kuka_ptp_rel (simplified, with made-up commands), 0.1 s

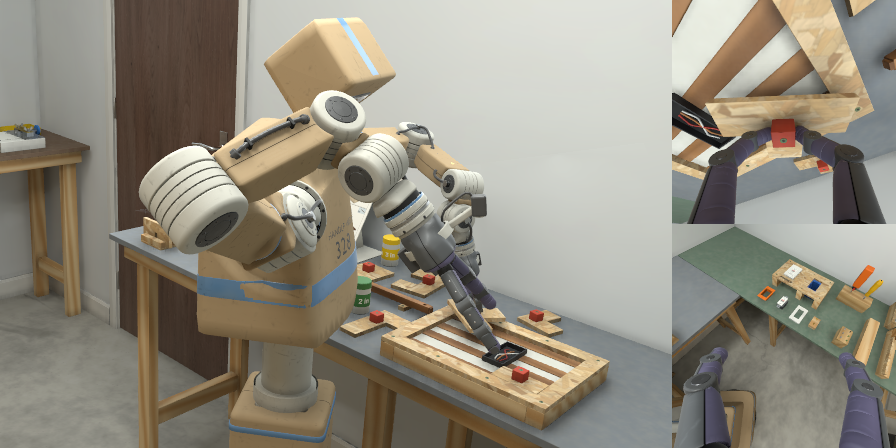R joints 33 113 17 142 -79 17 -122, 322 -433 1281, 68 -7 -73, -4 -100 6, 126, tips 0 -74 146, 0 74 147. L joints 86 61 -102 118 -72 -27 73, 374 388 948, 29 11 -95, -32 95 1, 19, tips 0 18 145, 0 -18 145. Torso joints 597. Base. Camera 223 -1330 1675, -10 95 -31, 99 13 7

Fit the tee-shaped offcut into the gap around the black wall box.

R: PTP_REL {A1 0.10, A2 -0.10, A3 -0.08, A4 0.14, A5 -0.06, A6 -0.06, A7 0.06}
L: PTP_REL {A1 2.35, A2 -7.33, A3 -3.67, A4 0.28, A5 -2.06, A6 0.97, A7 14.15}
L: GRIP(4.8)
